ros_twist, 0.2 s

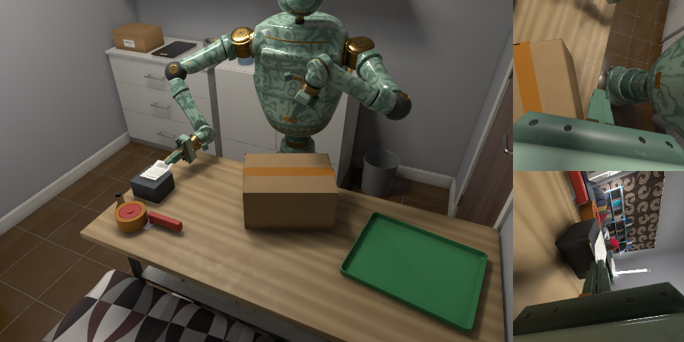R 534 -388 83, 93 -33 -18, 16 -7 98, 0. L 372 68 282, -4 -42 -91, -100 8 1, 0. Base. Camera 1528 365 919, -75 -29 -60, -34 94 -2

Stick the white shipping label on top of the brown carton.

right_twist: {linear: {x: -0.085, y: 0.008, z: 0.114}, angular: {x: 0.00, y: 0.00, z: 0.00}}
right_gripper: {position: 0.000}
left_twist: {linear: {x: 0.000, y: 0.000, z: 0.000}, angular: {x: 0.00, y: 0.00, z: 0.00}}
left_gripper: {position: 0.000}
cmd_vel: {linear: {x: 0.000, y: 0.000}, angular: {z: 0.00}}
